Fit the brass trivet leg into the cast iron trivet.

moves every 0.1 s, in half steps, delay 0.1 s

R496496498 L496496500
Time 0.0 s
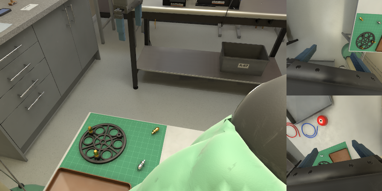C542 R525582266500600500459500409110e417575219 L488579413500600500459500409110e398541500

Le512496497
Le510510495
Le511520491
Le509524491
Le511524489
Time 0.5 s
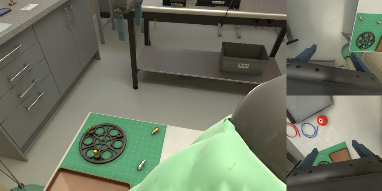C542 R525582266500600500459500409110e417575219 L488579414500600500459500409110e397545499

Le511526489
Le511530487
Le512530485
R498496500 L496496498500500500460e510532485
L501508486500496502460e524530479
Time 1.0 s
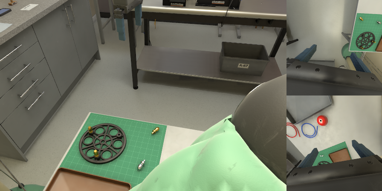C542 R525582266500600500459500409110e417575219 L488579414500600500459500409110e397555496

L509522467500492504460e540508482
L517534450499488508460
R496498498 L518542440497484512460
R496498498 L518546438497480514471
L518544442495478515500e572468478
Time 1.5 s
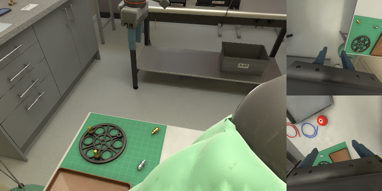C542 R525583266500600500459500409110e417575219 L492587402492600499468497405038e407556492

L516542446496476517500e566478477
L515542448496474519500e561502467
L515540448496472519500e552538456
L513540448494470519500
L513540452494470521500
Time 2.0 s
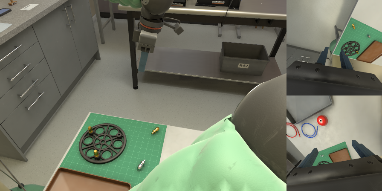C542 R525582266500600500459500409110e417575219 L497599390478597494490491401038e422552485

L512538457496472521500
R496496500 L512536457496472521500
L510536459496470521500
L508534463496472521500e523544455
L508534465496472519500e525522467
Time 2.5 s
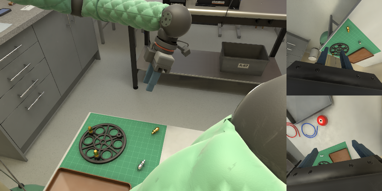C542 R525583266500600500459500409110e417575219 L501611377461590480522488403038e428571473

R498496498 L511534467496470519500e525512473
L509536469496470521500e521522470
L509536469496470521500
L509536471496472521500
L507538471496472521500
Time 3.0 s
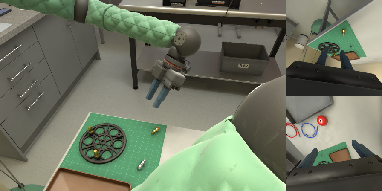C542 R525583266500600500459500409110e417575219 L505621368452581466549492413038e431575467

L507540473496472519500
L505540475498474516500
L504536479497478514500
L503530486499484510500
L503522490
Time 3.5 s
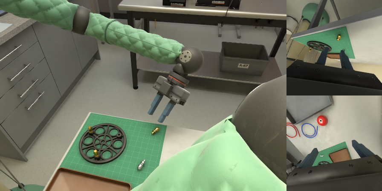C542 R525582266500600500459500409110e417575219 L507632362449571452568500426038e430585460

L501514492
L500508496
hold
hold
hold
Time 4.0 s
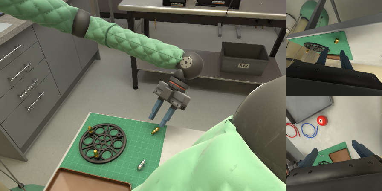C542 R525583266500600500459500409110e417575219 L508636361449571452569500427038e430587458

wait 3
L496494498
L494492499
hold
hold
L498514496498498500500
L498530496498498500494
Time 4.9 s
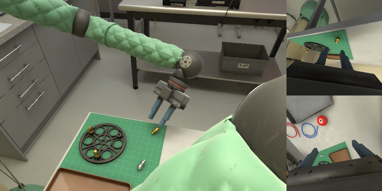C542 R525582266500600500459500409110e417575219 L507635361449571452569500427038e430587458

L498536496
L498532496500500500488
L496528498
L496518500
L498506500
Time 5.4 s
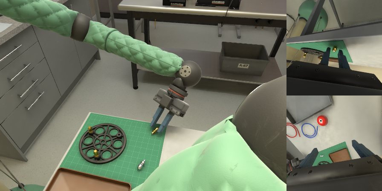C542 R525583266500600500459500409110e417575219 L507643360449570451569500428026e429591456

hold
hold
L498498498500500500474
hold
hold
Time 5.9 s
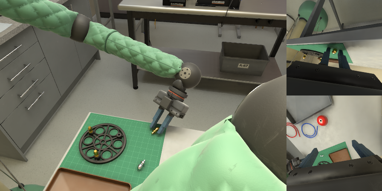C542 R525582266500600500459500409110e417575219 L507645360449570451569500428025e429591455

hold
hold
hold
L494476499502500496500
L492452499503502492500
L488436499506506483500
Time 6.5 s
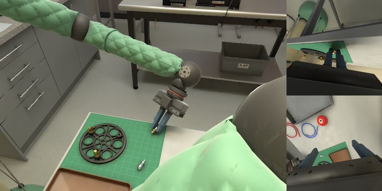C542 R525583266500600500459500409110e417575219 L507642360450571451569499428012e429591456

L481436496511510475500
L476444497513512468500
L474456497513514467500
L473466495513514467500
L475472495515514466500
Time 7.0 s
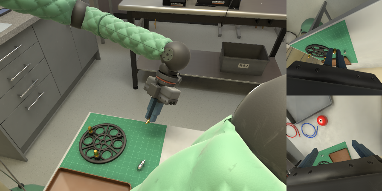C542 R525582266500600500459500409110e417575219 L502629359466587464560490421012e428581465

L473478495515514468500
L471480495513512468500
L469484495513512467500
L471488495515514466500
L471490495515514466500
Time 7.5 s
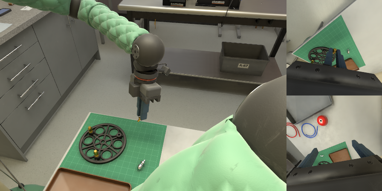C542 R525582266500600500459500409110e417575219 L495625358491597479546485412012e427573472

L471492495513514467500
L469494495513512467500
L471496495515512466500
L471498495515514466500
L471502495515514466500
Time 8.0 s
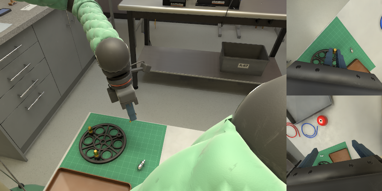C542 R525582266500600500459500409110e417575219 L488624357520598491530485406012e424569476

L471504495515514466500
L473504495515512466500
L471506495513512467500
L471510495515514466500
L473514495514514464500
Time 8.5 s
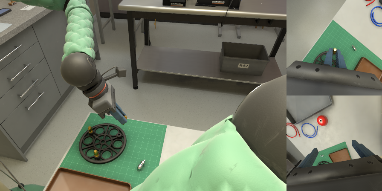C542 R525583266500600500459500409110e417575219 L482626356548588498514490401012e421570477

L477520494513512467500
L479524496513512470500
L484524498511510475500
L488524497506506483500
L492522499
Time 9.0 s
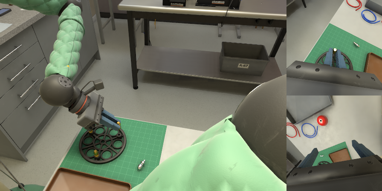C542 R525582266500600500459500409110e417575219 L477632355570572501502500400012e415577477

L496512498
hold
hold
hold
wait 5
L496506500504500498500
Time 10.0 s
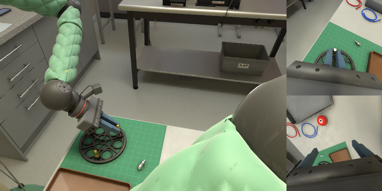C542 R525583266500600500459500409110e417575219 L476635355570571501501500400012e414578476

L494516501506500497500
L494514499
L496506498
L496502500
L496502500
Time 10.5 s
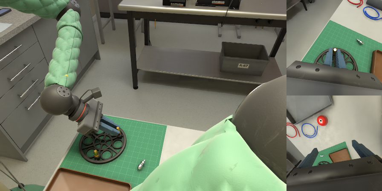C542 R525583266500600500459500409110e417575219 L476638355571570503501502400012e413581475

L498502498
L498502498
hold
L498500500
hold
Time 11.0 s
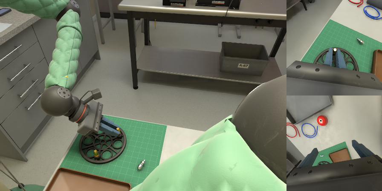C542 R525582266500600500459500409110e417575219 L476639355571570503501502400012e412581475

hold
L498504500
L498510500
L498512500
L498514500
hold
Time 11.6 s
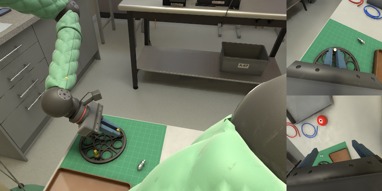C542 R525582266500600500459500409110e417575219 L476641355572570502501502400012e412582475

hold
hold
L498502500
L498500500
L498498500
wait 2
L496498498500500500518
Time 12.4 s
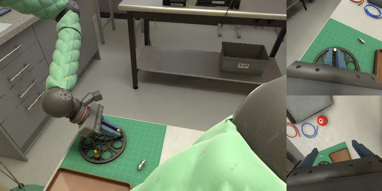C542 R525583266500600500459500409110e417575219 L476641355571570502501502400012e412582475

hold
hold
L498496500
L496488498502500500514
L492476499e512490499
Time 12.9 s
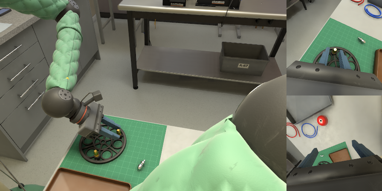C542 R525582266500600500459500409110e417575219 L476641355571570502501502400041e412582475

L486460499500500500500
L484444500
L482434498
L481428496
L484432498
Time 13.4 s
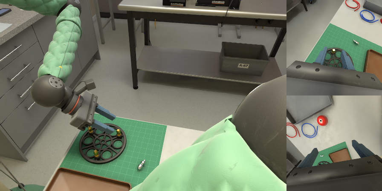C542 R525582266500600500459500409110e417575219 L473628355571571502501502400044e414578477

L488442499e518482502
L492462499
L494482499
hold
hold
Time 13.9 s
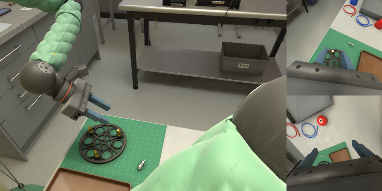C542 R525583266500600500459500409110e417575219 L471618355571571503501502400044e416574478

hold
hold
hold
hold
hold
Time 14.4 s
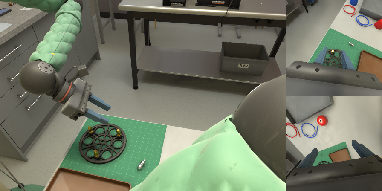C542 R525582266500600500459500409110e417575219 L471618355571570503501502400044e416574478

hold
hold
hold
hold
hold
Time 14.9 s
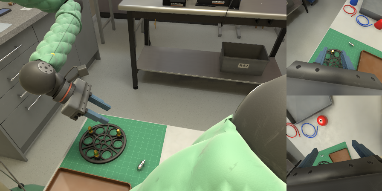C542 R525582266500600500459500409110e417575219 L471618355571570503501502400044e416574478

done
